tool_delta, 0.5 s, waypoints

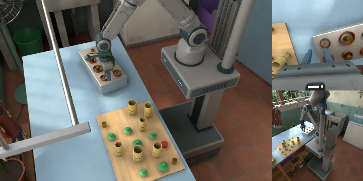R -151 974 996, 1 100 0, -34 1 94, 39. Base. Camera 1896, 0 74 67, 100 0 0

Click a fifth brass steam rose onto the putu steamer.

R573316536 B500500500
